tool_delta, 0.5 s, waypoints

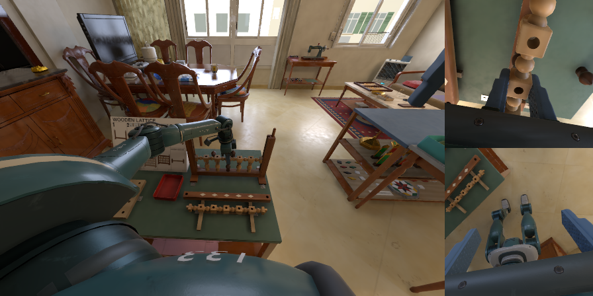R 305 72 156, 0 100 0, 86 0 -51, 110. L 31 531 533, 13 99 -1, 4 0 100, 25. Base. Head 31 41. Camera 662, 0 65 76, 100 0 0

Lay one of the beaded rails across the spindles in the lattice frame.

R500500500 L501500512500500500485 B500500500
